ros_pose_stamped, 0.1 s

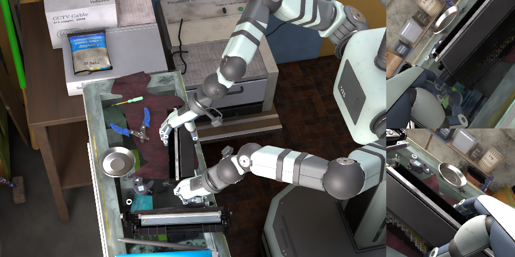R 610 -6 35, 4 24 -97, 99 -16 0, 65, tips 13 -1 105, 17 76 106, 3 77 106, -11 77 102. L 611 157 -2, -3 -7 -100, -98 19 1, 11, tips 14 -22 90, 15 -55 91, 6 -37 57, -8 -34 51. Camera 829 1008 1500, -15 -58 -80, -98 21 2
right_pose: {position: {x: 0.6096, y: -0.0062, z: 0.0345}, orientation: {x: -0.756, y: -0.643, z: -0.093, w: 0.079}}
right_gripper: {position: 0.0653}
right_thumb: {thumb_x: 0.0127, thumb_y: -0.0014, thumb_z: 0.1050}
right_index: {index_x: 0.0171, index_y: 0.0762, index_z: 0.1056}
right_middle: {middle_x: 0.0026, middle_y: 0.0768, middle_z: 0.1055}
right_ring: {ring_x: -0.0109, ring_y: 0.0768, ring_z: 0.1023}
left_pose: {position: {x: 0.6106, y: 0.1567, z: -0.0022}, orientation: {x: 0.638, y: -0.769, z: 0.017, w: 0.031}}
left_gripper: {position: 0.0108}
left_thumb: {thumb_x: 0.0142, thumb_y: -0.0225, thumb_z: 0.0904}
left_index: {index_x: 0.0149, index_y: -0.0547, index_z: 0.0912}
left_middle: {middle_x: 0.0056, middle_y: -0.0369, middle_z: 0.0566}
left_ring: {ring_x: -0.0081, ring_y: -0.0341, ring_z: 0.0511}

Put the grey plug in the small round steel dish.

right_pose: {position: {x: 0.6101, y: -0.0052, z: 0.0347}, orientation: {x: -0.756, y: -0.643, z: -0.093, w: 0.080}}
right_gripper: {position: 0.0502}
right_thumb: {thumb_x: 0.0121, thumb_y: 0.0356, thumb_z: 0.1030}
right_index: {index_x: 0.0171, index_y: 0.0527, index_z: 0.1037}
right_middle: {middle_x: 0.0033, middle_y: 0.0645, middle_z: 0.1043}
right_ring: {ring_x: -0.0105, ring_y: 0.0692, ring_z: 0.1024}
left_pose: {position: {x: 0.6123, y: 0.1584, z: 0.0058}, orientation: {x: 0.638, y: -0.769, z: 0.017, w: 0.031}}
left_gripper: {position: 0.0000}
left_thumb: {thumb_x: 0.0141, thumb_y: -0.0251, thumb_z: 0.0891}
left_index: {index_x: 0.0156, index_y: -0.0505, index_z: 0.0898}
left_middle: {middle_x: 0.0056, middle_y: -0.0369, middle_z: 0.0562}
left_ring: {ring_x: -0.0081, ring_y: -0.0351, ring_z: 0.0491}
